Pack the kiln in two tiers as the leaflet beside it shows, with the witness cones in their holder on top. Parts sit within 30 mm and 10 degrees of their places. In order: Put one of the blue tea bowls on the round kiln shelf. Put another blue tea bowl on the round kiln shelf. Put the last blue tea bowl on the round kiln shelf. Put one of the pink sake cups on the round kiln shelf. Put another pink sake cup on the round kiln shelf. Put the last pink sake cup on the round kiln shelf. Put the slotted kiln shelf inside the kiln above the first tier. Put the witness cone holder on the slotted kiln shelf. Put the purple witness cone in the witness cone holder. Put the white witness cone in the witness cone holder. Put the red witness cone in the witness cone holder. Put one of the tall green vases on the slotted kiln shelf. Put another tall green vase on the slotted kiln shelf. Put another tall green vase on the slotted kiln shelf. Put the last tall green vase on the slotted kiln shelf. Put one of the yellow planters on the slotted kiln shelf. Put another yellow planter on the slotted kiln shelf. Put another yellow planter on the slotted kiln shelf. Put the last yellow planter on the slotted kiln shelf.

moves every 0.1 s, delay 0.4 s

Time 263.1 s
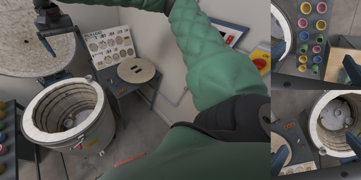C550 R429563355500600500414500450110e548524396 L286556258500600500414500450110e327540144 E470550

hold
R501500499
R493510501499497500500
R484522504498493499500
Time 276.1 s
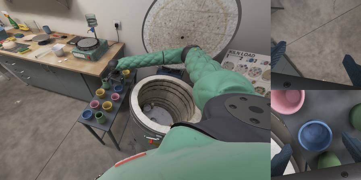C550 R463672401500600500410500543096e586586389 L286555258500600500414500450110e326540144 E470550

hold
hold
hold
hold
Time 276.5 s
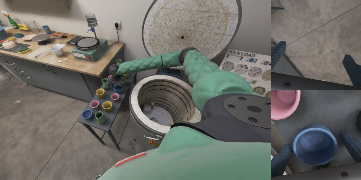C550 R464680401500600500410500543096e585589388 L286555257500600500414500450110e326540144 E470550

hold
R500499500
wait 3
R501498499500500500494
hold
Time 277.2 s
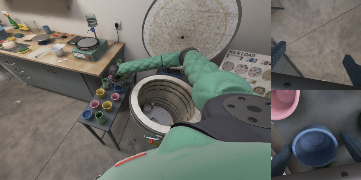C550 R463680401500600500410500543096e585589389 L286555258500600500414500450110e326540144 E470550

hold
R501499500500500500494
hold
R501499500500500500494
hold
R502499499500500501494
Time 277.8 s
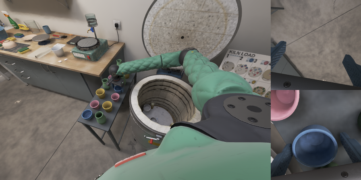C550 R463680401500600500410500543084e584589389 L286555258500600500414500450110e326540144 E470550

hold
R502499499500500500494
hold
hold
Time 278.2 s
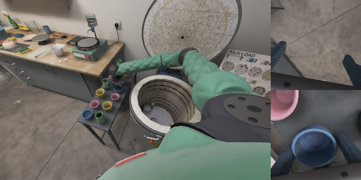C550 R463680401500600500410500543072e585589389 L286555258500600500414500450110e326540144 E470550

R503491500
R506477500500500500494
R517468499
R533467497500501500500
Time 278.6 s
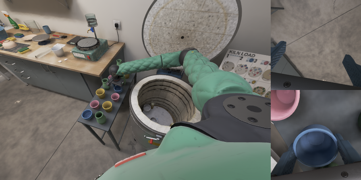C550 R463680401500600500410500543070e585589389 L286555258500600500414500450110e326540144 E470550

R547475497
R553483497
R556491497500501500500
R556496496
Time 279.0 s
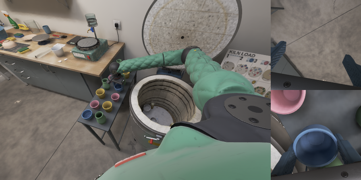C550 R468671400500600500410500543069e594584387 L286555257500600500414500450110e327541144 E470550

R557498496499501500500e544487480
R557499497499502500500e542485479
R558499497
R557499496500502500500
